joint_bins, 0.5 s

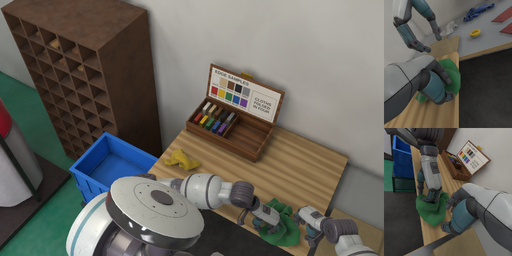R joints 94 85 -84 123 90 -44 -15, 558 -334 123, 1 0 -100, 65 76 1, 42, tips 21 27 154, 30 90 155, 6 89 154. L joints 65 17 -64 114 42 -75 12, 528 -195 30, 0 0 -100, -41 91 0, 25, tips 21 -35 154, 30 -80 154, 6 -81 154. Torso joints 485. Base. Camera -220 -305 1524, 54 34 -77, 52 -85 -1

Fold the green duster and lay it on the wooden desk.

128 128 128 128 128 128 128 89 128 128 128 128 128 128 128 128 128 127 128 127 127 127 129 127 55 128 128 128 128 128 128 128 128 128 128 128 128 128
